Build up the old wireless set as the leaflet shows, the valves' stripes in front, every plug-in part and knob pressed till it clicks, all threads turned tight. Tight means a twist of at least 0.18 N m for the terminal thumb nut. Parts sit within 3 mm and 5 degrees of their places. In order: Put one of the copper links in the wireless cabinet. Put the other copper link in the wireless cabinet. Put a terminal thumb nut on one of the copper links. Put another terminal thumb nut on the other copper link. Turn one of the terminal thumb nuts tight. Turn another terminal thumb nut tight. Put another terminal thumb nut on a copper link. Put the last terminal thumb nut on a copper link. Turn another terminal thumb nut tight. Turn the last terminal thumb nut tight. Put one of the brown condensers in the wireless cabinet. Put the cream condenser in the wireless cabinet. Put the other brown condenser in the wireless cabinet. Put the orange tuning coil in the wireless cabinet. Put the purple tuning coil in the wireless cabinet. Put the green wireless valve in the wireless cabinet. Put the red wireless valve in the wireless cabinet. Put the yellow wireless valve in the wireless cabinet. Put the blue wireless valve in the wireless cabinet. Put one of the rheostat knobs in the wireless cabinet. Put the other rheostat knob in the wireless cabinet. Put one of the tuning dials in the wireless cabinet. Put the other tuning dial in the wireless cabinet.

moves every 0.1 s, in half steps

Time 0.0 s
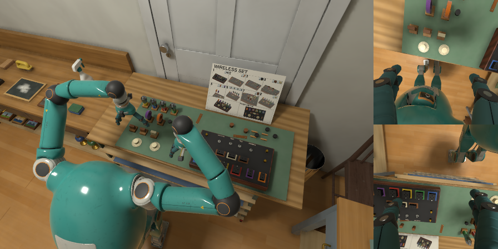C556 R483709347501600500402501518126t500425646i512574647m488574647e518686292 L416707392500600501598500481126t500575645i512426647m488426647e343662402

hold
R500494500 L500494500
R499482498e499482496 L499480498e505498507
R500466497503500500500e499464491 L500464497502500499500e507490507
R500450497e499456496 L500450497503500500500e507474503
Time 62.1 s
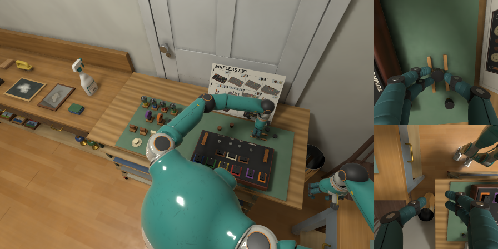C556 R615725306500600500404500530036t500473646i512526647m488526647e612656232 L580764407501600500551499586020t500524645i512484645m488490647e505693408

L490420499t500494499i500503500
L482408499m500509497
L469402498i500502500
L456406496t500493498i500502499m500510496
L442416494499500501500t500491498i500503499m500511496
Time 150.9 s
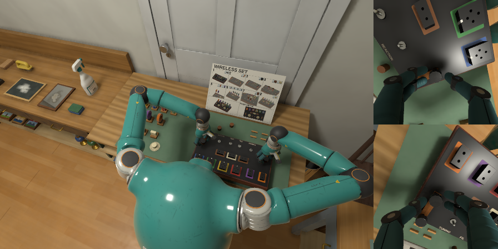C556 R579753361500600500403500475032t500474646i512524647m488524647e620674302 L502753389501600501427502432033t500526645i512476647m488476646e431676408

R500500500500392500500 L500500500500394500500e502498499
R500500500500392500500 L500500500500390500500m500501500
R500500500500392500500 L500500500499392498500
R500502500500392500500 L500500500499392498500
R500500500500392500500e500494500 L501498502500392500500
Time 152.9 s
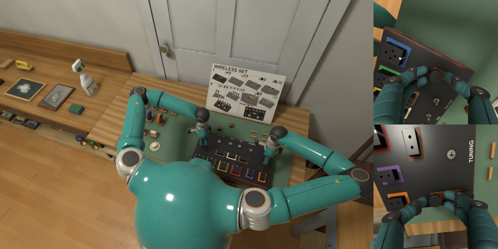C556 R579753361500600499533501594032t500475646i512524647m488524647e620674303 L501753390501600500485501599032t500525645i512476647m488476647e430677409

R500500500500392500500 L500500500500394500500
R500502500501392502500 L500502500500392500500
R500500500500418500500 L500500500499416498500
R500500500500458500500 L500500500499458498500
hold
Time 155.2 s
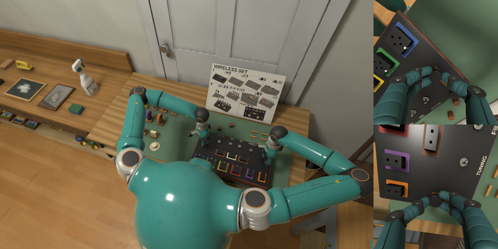C556 R579753361500600499512501599016t500481645i512514647m488514646e620674302 L501753390502600499464501593017t500519645i512485647m488485646e429677409

R500500500500606500500e498496501 L501500497501606502500e506494498
R500500500499606498500 L502500499501606502500
R500500500499606498500 L500498500500604500500t500488496i500509497m500508498
R500500500500608500500 L499498498500606500500
R500500500500606500500 L499500498500606500500t500486495i500510496m500509497e504494500
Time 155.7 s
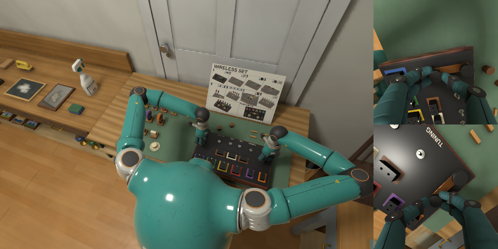C556 R579753361500600499589501545016t500481645i512514647m488514646e620674302 L502753390501600499557500582017t500519645i512485647m488485646e430677408

R500498500500604500500 L499500498500606500500t500485494i500511496m500510496
R500498500502606499500e498494501 L500500500500606500500t500486494i500510496m500509496
R500500500502606499500 L500498500500606500500t500485494i500511496m500510496
R500500500500606500500 L499498498500606500500t500487495i500510496m500508497
R500500500500606500500 L499500498500606500500t500486495i500511496m500510497
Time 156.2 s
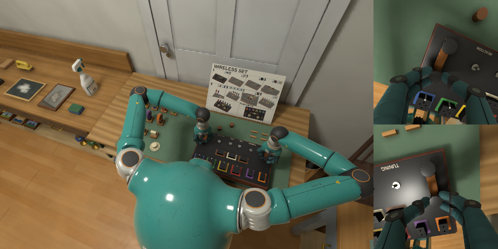C556 R579753361499600500582501443016t500481645i512514647m488514646e620674302 L502753390500600499599500488016t500519645i512485647m488486646e431677409

R500500500499606498500 L499500498500606500500t500485494m500510496e504494499
R500498500500606500500 L500498500500606500500
R501500502500606500500e499494503 L500500500500606500500
R501500502500606500500 L500500500500606500500
R500498500500606500500 L500498500502606499500
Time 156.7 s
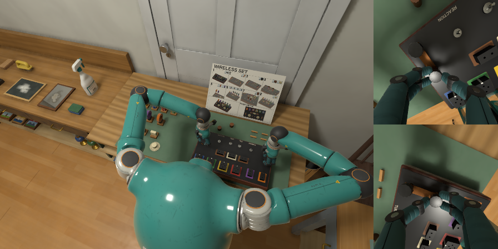C556 R579753361499600500497500400016t500481645i512514647m488515646e620674302 L502754390500600500545500410016t500519645i512485647m488485646e431676408

R500498500500606500500 L500498500500604500500t500487495i500510496m500509497e500494500
R500500500500606500500 L500500500500606500500t500490496i500508497m500507497
R500500500500604500500 L500500500500604500500
R500500500500606500500e499496503 L500498500500606500500t500489496i500509497
R501500502500606500500 L500500500500606500500t500487495i500510496m500509497e500494500
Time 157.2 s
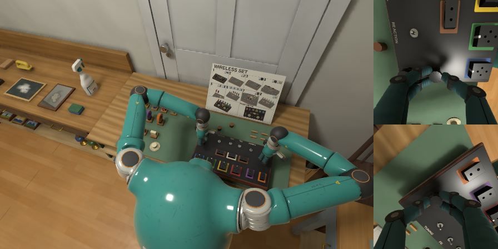C556 R579753361500600500421500439016t500481645i512514647m488515646e620674302 L502754390501600501460501409017t500519645i512485647m488485646e431676409

R500498500500606500500 L500500500500606500500t500489496i500509496m500508497
R500498500500606500500 L500498500500604500500i500508497m500507498
R501500502500606500500 L500498500500606500500t500490496
R501500502500606500500 L500500500500606500500t500488496i500509497m500509497e499496498
R500498500500584500500 L500500500500584500500t500489496m500508497
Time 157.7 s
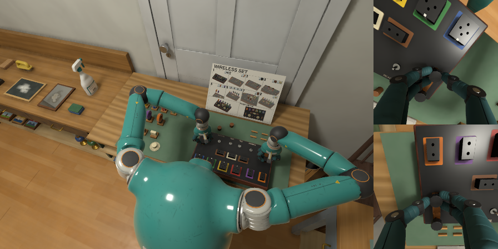C556 R579753361500600500405500532016t500481645i512514647m488515646e620674302 L501754390502600501401502483017t500519645i512485646m488485646e430675408

R500500500500540500500 L502498499500540500500t500488495i500510496m500509496
Lt500489496i500509497m500508497
Lt500490496i500508497
Lm500507498
Rt500507498i500494498m500494498 L500500500500498500500t500495498i500504499m500503499
R501498502500498500500t500499500i500499500m500499500 Lt500499500i500501500m500501500
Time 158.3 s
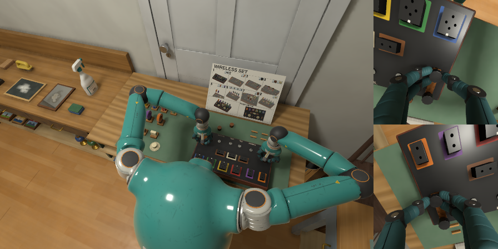C556 R579753361500600500418500557016t500481645i512514647m488515646e620674302 L502754390502600501401502510017t500519645i512485646m488485646e430675408

R501498502500490500500t500499500i500502500m500502500 L500500500500490500500t500501500i500498500m500499500
R500500500500478500500t500498500i500503500m500503500 L502500499500478500500t500502500i500497500m500497500
R500500500500454500500t500497500i500504500m500504500 L502500499500454500500t500503500i500496500m500496500
R500500500500422500500t500495500i500508500m500507500e499494503 L500500500500422500500t500505500i500493500m500493500
R500500500500398500500 L500500500500400500500t500505500
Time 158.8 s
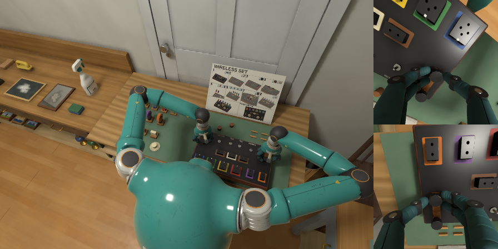C556 R579753361500600500406500533024t500477645i512518647m488518647e620674302 L502753390502600501401502484024t500523646i512482647m488482647e431675408

R498500501500394500500t500499500 L500500500500394500500t500502500
R499500498500392500500i500502499 L500498500500392500500e504496499
R499500498500392500500m500501500 L500500500500392500500t500499500i500499500m500499500
R500500500500392500500 L500500500500390500500
R500502500500392500500e499498503 L500502500500392500500
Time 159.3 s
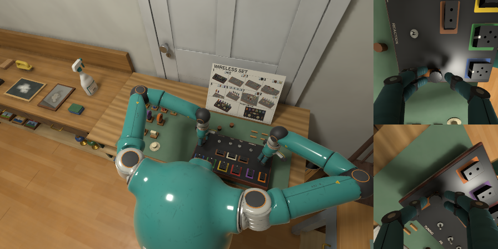C556 R579753361500600500427500432031t500475645i512524646m488523647e620674302 L502754390500600501469501405032t500525646i512477647m488477647e431676408

R501500502500392500500 L500500500500392500500
R500498500500392500500 L500498500500392500500
R500500500500390500500 L500498500500392500500e500496500
R500500500500392500500 L500500500500394500500
R500500500500392500500 L500500500500392500500
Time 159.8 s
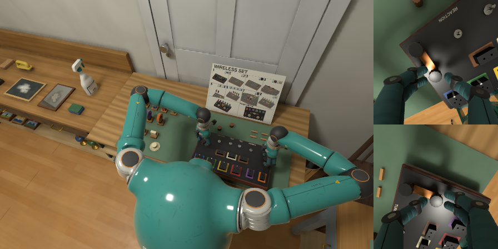C556 R579753361500600500519500402031t500475645i512524646m488523647e620674302 L502753390500600500563500422032t500525646i512477647m488476647e432676409

R500500500500392500500e500494500 L500500500500390500500
R500500500500390500500 L500500500500390500500
R500500500500390500500 L498500501500392500500
R500500500500392500500 L498500501500392500500
R500500500500392500500 L500500500502392499500e497496499
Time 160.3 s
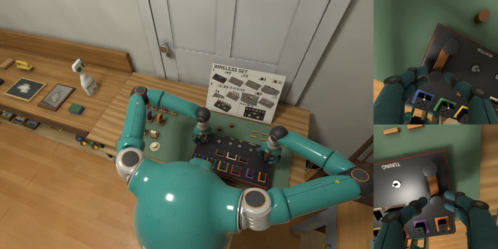C556 R579753361500600500593500463031t500475645i512524646m488523647e620674302 L502753390500600499599500511032t500525646i512477647m488476647e431677409

R500500500498392501500 L502500499502392499500
R500500500498392501500 L502500499500392500500
R500500500501392502500e500496500 L500502500498392501500
R500498500501392502500 L500500500500392500500
R500500500500392500500 L500498500502392499500e497496499
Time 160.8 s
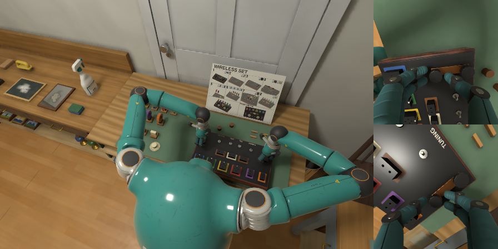C556 R579753361500600499581501558031t500475645i512524646m488523647e620674303 L502754390501600499544500590032t500525646i512477647m488476647e430678409

R500500500500390500500 L500498500500392500500
R500500500500392500500 L500500500499394498500
R500502500500394500500 L499504498499392498500
R500500500500392500500e500496500 L500500500500392500500e500496500
R500500500500392500500 L500500500500392500500
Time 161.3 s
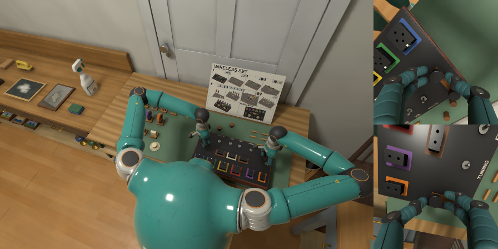C556 R579753361500600499494501600031t500475645i512524646m488523647e620674303 L502754390502600500448501585032t500525646i512477647m488476647e430677408

R500498500500416500500 L500498500500416500500
R500500500500460500500 L500500500500460500500
R500500500500488500500 L500500500500488500500
hold
hold
Rt500505500i500496500m500495500 Lt500494500i500505500m500505500
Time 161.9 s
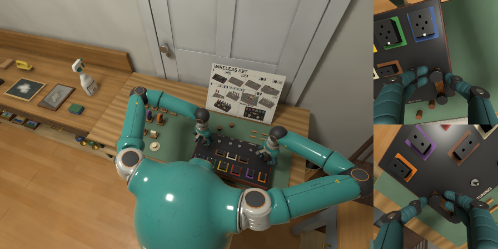C556 R579753361500600500456501590031t500475645i512524646m488523647e620674303 L502753389502600501419501559032t500525646i512477647m488476647e430677408

hold
Rt500505500i500496500m500495500 Li500505500m500505500
Rt500499500i500496500m500495500 Lt500499500i500506500m500505500
Rt500499500i500496500m500495500 Li500505500m500505500
Ri500496501m500495500 Li500506500m500505500
